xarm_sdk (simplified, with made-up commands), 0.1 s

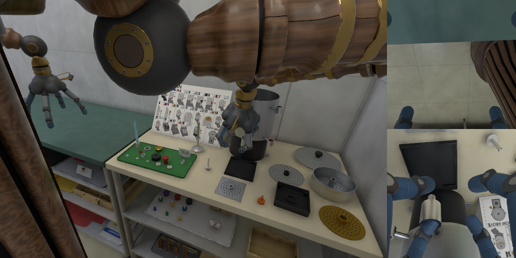R 526 -311 153, 27 7 -96, 71 66 25, 69, tips 0 -44 178, 44 0 178, 0 44 179, -42 1 178. L 354 474 189, 1 0 -100, 68 -74 0, 195, tips 0 110 179, 110 0 179, 0 -110 179, -110 0 179. Base. Camera -147 -403 548, 82 34 -46, 39 -92 2
right.set_servo_cartesian([525.9, -311.0, 153.2, 165.6, 7.1, 130.9])
right.set_gripper_position(301)
right.move_thumb(0.0, -44.4, 178.5)
right.move_index(44.5, -0.2, 178.5)
right.move_middle(0.5, 44.3, 178.6)
right.move_ring(-41.6, 1.0, 178.4)
left.set_servo_cartesian([353.9, 474.4, 188.9, 179.8, -0.5, 42.6])
left.set_gripper_position(850)
left.move_thumb(0.0, 109.8, 178.8)
left.move_index(109.8, 0.0, 178.8)
left.move_middle(0.0, -109.8, 178.8)
left.move_ring(-109.8, 0.0, 178.8)
base.move(0.0, 0.0, 0.0)

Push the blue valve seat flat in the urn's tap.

right.set_servo_cartesian([525.5, -311.4, 152.5, 164.7, 6.0, 130.9])
right.move_thumb(0.0, -44.5, 178.5)
right.move_index(44.6, -0.2, 178.4)
right.move_ring(-42.4, -0.3, 178.2)
left.set_servo_cartesian([353.9, 474.3, 188.8, 179.8, -0.5, 42.6])
base.move(-0.1, 0.0, 0.0)
